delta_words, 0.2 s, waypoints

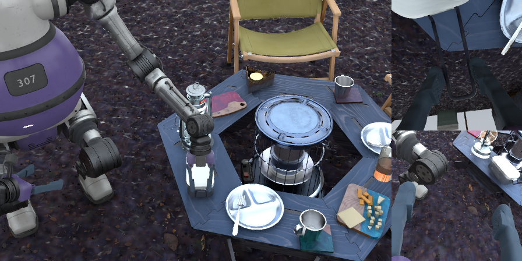R -458 1002 910, 45 46 76, 86 2 -52, 100. L 0 1163 1007, 0 88 -47, 100 0 1, 35. Camera 1280, -1 67 74, 100 1 0

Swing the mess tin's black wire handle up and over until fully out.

R right 0 L down 22 near 20 tipnear 3 close 1
